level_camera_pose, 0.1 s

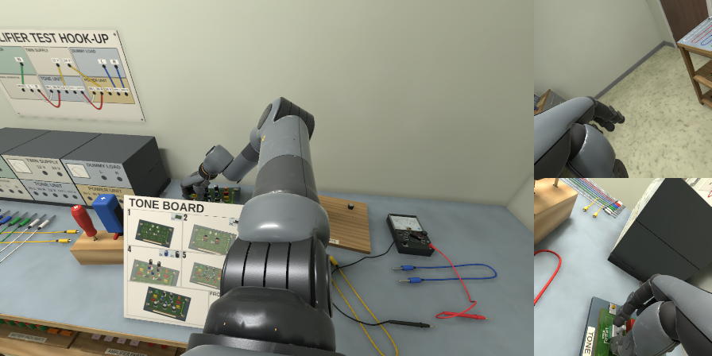R -265 569 654, -4 100 0, -96 -3 29, 3, tips 16 33 124, 25 59 125, 6 45 64, -14 43 57. L -531 225 -267, 0 100 0, 99 0 -12, 96, tips 17 13 122, 29 -106 123, 6 -107 125, -18 -107 121. Base. Head -83 35. Camera 608, 0 58 81, 100 0 0
R434642413496600500404497529003t500500500i500500500m500500500r500500500 L367556183500600500599500488096t500500500i500500500m500500500r500500500 B500500500 E500500

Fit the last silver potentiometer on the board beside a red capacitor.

R434643413496600500404497529000t504513496i499487495 E501500
